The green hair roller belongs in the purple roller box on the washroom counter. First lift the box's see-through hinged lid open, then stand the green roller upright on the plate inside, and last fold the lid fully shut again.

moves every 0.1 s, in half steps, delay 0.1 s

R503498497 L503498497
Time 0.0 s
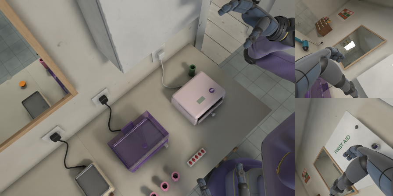C564 R545619350418487444451465580083t517489604i526592607m507592607e590702387 L531658267464487592593498536082t517511604i526408607m507408607e570728197

R503500497e490508490 L503502497e491492482
R503510497e477522478 L502510499e484494474
R502520496e469536471 L500522497e487512484
R500528497e468542469 L500530497e493530498
R502532499e467544472 L503534497e494538502
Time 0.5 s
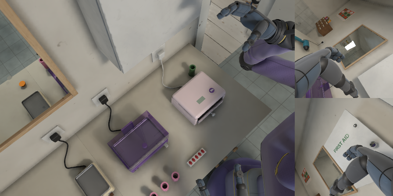C564 R544624350418487444451465580083t517489604i526592607m507592607e584709381 L531663267464488592593498536082t517511604i526408607m507408607e568731194

R503534497e472542474 L504532499e493538503
R505530496e473538476 L504530499e494534502
R505520496e476528476 L503520497e496526501
R506512498e478518476 L503512497e498516501
Re485508481
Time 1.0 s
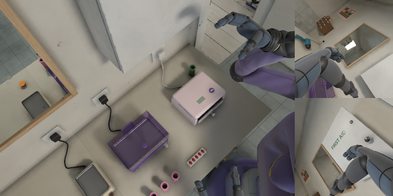C564 R544631350418487444451465580083t517489604i526592607m507592607e577717375 L531671267464488592593498536082t517511604i526408607m507408607e566739195

L504498499
hold
L503498497
hold
R497500497504498499500t500510501i500489500m500489500
R485506494512492496500t500511501i500488500m500488500
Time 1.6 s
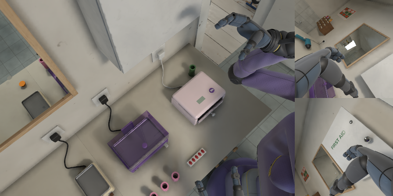C564 R545631350418487444451465580083t517489604i526592607m507592607e576717374 L532671267464488592593498536082t517511604i526408607m507408607e566739195

R474518490521488494500t500512501i500488500m500488500
R463534483531484491500t500512500i500489500m500489500
R454548475537482488500t500512500i500488500m500488500
R451560468542482489500t500504500i500498500m500499500
R450568463545484489500t501516499i500490499m500495500
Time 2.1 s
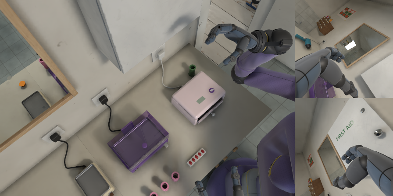C564 R535641345426510433438451561049t517508606i526573607m507573607e583724377 L531671267464488592593498536082t517511604i526408607m507408607e566739195

R450570460547484488500t500502500i500498500m500499500
R452570459547484488500t501516498i500487498m500492499
R451572458547482488500t499497500i500498500m500498500
R449572459547484488500
R451570458547484491500
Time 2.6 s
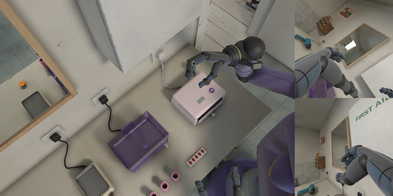C564 R520662335440547435425439525034t517517605i526567606m507567606e587724380 L531671267464488592593498536082t517511604i526408607m507408607e566739195

R451572458547484491500
R451572458547484488500t500499500
R451572458547484488500
R451572455547484488500
R451572455548484490500
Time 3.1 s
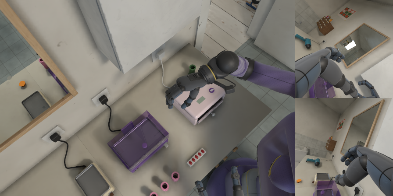C564 R506684324455577455418445486040t516512605i526568607m507568607e581719378 L531671267464488592593498536082t517511604i526408607m507408607e566739195

R451572455547484491500
R451572455545484489500
R451572458545484489500
R451574455548484490500
R451574455548484490500
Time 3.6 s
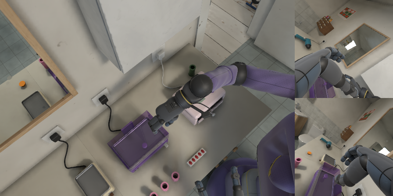C564 R492705313469594488418467453040t517512605i526568607m507568607e570713367 L531671267464488592593498536082t517511604i526408607m507408607e566739195

R452572456545484489500
R457566460541486490500
R465554466533488494500
R474540474525492496500
R485524484516494497500
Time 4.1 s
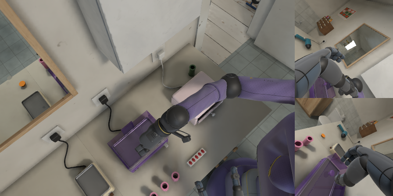C564 R480724303477595521424496435040t517512605i526568607m507568607e561708351 L531671267464488592593498536082t517511604i526408607m507408607e566739195

R495508494507498499500
hold
hold
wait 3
R504496499
hold
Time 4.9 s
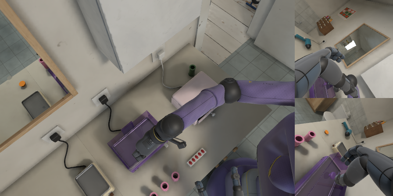C564 R478726302477594526425500434040t517512605i526568607m507568607e560708350 L531671267464488592593498536082t517511604i526408607m507408607e566739195

hold
R503496500
hold
R503498500t500505500i500495500m500495500
R502510506
R500526513i500495500m500495500
R498538520t500504500i500495500m500495500
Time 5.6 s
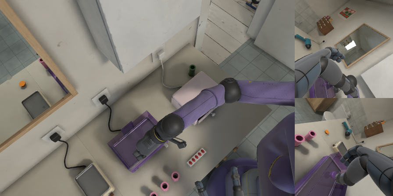C564 R478729303477594526425500434032t517516605i526564607m507564607e561709350 L531671267464488592593498536082t517511604i526408607m507408607e566739195

R496542524t500504500i500495500m500495500
R498536520i500495500m500495500
R499524511t500504500i500495500m500495500
R501514507t500504500i500495500m500495500
Rt500504500i500495500m500495500
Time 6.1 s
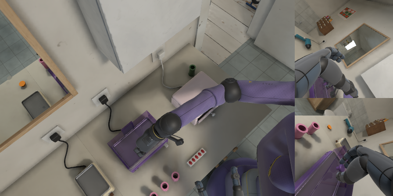C564 R477738307477594526425500434021t517521606i526557607m507557607e563713352 L531671267464488592593498536082t517511604i526408607m507408607e566739195

Rt500504500i500495500m500495500
Rt500504500i500501500m500494500
Rt500504500i500501500m500494500
Rt500504499i500496498m500497499
Rt501509498i500492497m500495498
Rt501514496i500488495m500493497
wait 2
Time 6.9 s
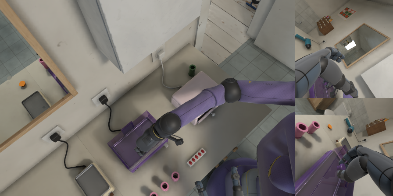C564 R477738308477594526425500434012t517525606i526553607m507553607e563713353 L531671267464488592593498536082t517511604i526408607m507408607e566739195

Rt501510497i500491497m500495498
hold
R503492500
R503490500
R501484502499500498500
R500476503496498498500
R498464507493492498500t501512496
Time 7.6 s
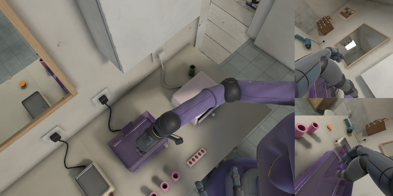C564 R477735308478594525425500434012t517525605i526552607m507552607e562712352 L531671267464488592593498536082t517511604i526408607m507408607e566739195

R494454512490486498500t501511497i500492497
R491450518488478502500t501512496i500491496m500495498
R489452522484474505500t501514496i500490496m500494498
R488456523479474509500t500515496i500489496
R486462524477474513500
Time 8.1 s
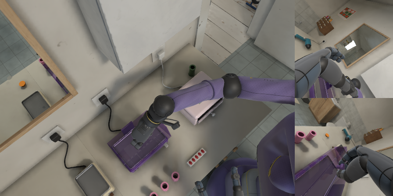C564 R473724312473596507440488421012t519525605i526552607m507552607e562707355 L531671267464488592593498536082t517511604i526408607m507408607e566739195

R486466524477476516500
R486470524475480517500t498515495i500489495
R484474525473484517500
R483476527471488518500
R483480527469492519500
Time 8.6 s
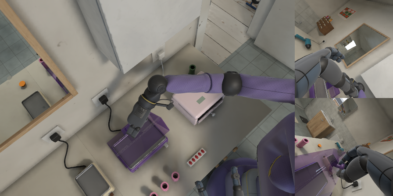C564 R468716319460589478458460419011t519526605i526553607m507553607e562707357 L532671267464488592593498536082t517511604i526408607m507408607e566739195

R481482528469498519500
R480484529468504515500
R478484530469508512500
R477488532472514510500
R475490530475520504500
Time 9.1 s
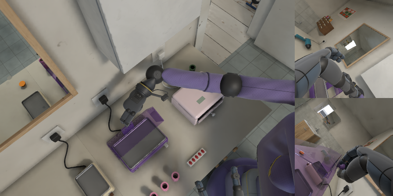C564 R461712327447573457461434436010t517526605i526552607m507552607e563709356 L531671267464488592593498536082t517511604i526408607m507408607e566739195

R479494528480520498500
R480496523486518496500
R487496516491514495500
R492496509495510497500
R497496505497506500500
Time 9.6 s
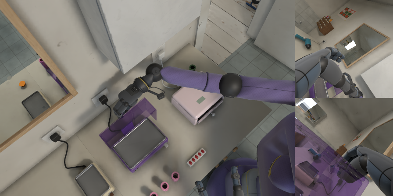C564 R456712333443569456450428452010t517526605i526551607m507551607e562708355 L532671267464488592593498536082t517511604i526408607m507408607e566739195

R500496500
hold
hold
R502496499t500508498i500495498m500497499
R500496500t500501500i500499500m500499500
Rt500498500i500502500m500502500
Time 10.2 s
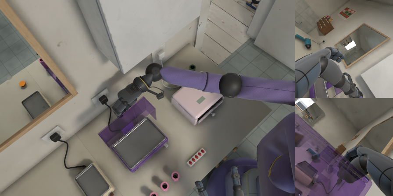C564 R456712334443569455450428452011t516525605i526551606m507551606e562707355 L532671267464488592593498536082t517511604i526408607m507408607e566739195

R501496502t500496500i500504500m500504500
R505492509502504499500t500492500i500512500m500512500
R511488520502506499500t501478499i500526499m500518500
R522482536500508497500t501480500i500529498m500521500
R531482552501512494500t500487500i500517499
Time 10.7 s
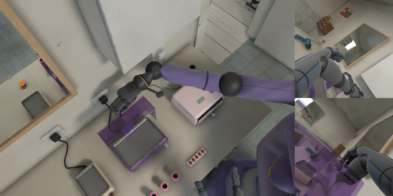C564 R456711337442570458448428454040t517511606i526567607m507567607e564709359 L531671267464488592593498536082t517511604i526408607m507408607e566739195

R547492565501514492500i500506500e543530563
R562508571502514490500
R573522572504516489500i500499500
R578532568504516486500
R578536565503514488500
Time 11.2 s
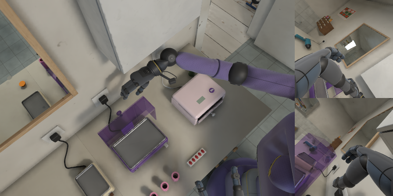C564 R471713357443576468435435460059t516503606i526577607m507577607e581719378 L532671267464488592593498536082t517511604i526408607m507408607e566739195

R577538564503514488500
R579540563504514486500
R580538564504514486500
R578538565504516489500
R578540565504516489500
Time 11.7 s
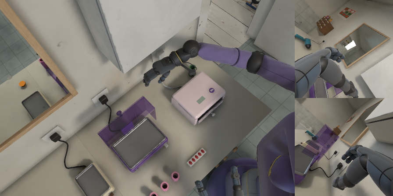C564 R492724375449583478423444468059t516503606i526577607m507577607e604723392 L532671267464488592593498536082t517511604i526408607m507408607e566739195

R579540563503514488500
R577538564504514486500
R578538565504516486500
R580540564503514488500
R579540563503514488500
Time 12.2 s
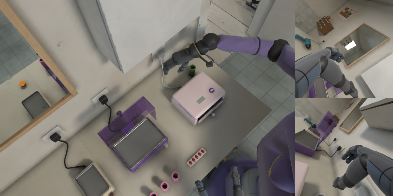C564 R513736394456589488413455479059t516503606i526577607m507577607e627717401 L532671267464488592593498536082t517511604i526408607m507408607e566739195

R574538561504514486500
R568534553504514489500
R561532544505512491500
R548526531504510492500
R533516519501506494500
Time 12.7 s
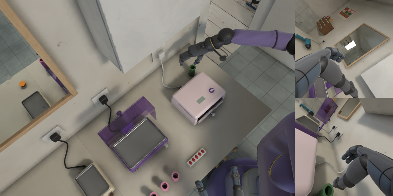C564 R531746409464593496407464488059t516503606i526577607m507577607e641715402 L532671267464488592593498536082t517511604i526408607m507408607e566739195

R519506508500504497500
hold
hold
hold
hold
hold
